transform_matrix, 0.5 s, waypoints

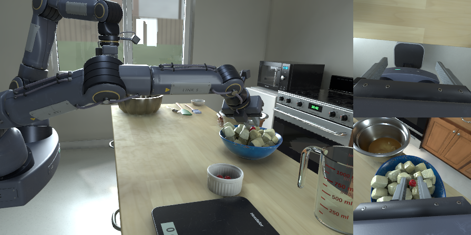R 815 -219 112, 64 40 -66, 65 -74 18, 24. L 377 -21 219, 0 0 -100, 0 -100 0, 110. Camera 364 -919 344, 26 93 -27, 96 -26 3
right matrix: 0.417 0.647 0.638 0.815 0.544 -0.740 0.396 -0.219 0.728 0.182 -0.660 0.112; gripper: 0.024
left matrix: 1.000 0.000 -0.002 0.377 0.000 -1.000 0.001 -0.021 -0.002 -0.001 -1.000 0.219; gripper: 0.110

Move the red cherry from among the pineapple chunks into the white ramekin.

right matrix: 0.412 0.646 0.642 0.821 0.546 -0.739 0.394 -0.219 0.729 0.189 -0.658 0.097
left matrix: 1.000 0.000 -0.001 0.377 0.000 -1.000 0.001 -0.021 -0.001 -0.001 -1.000 0.219
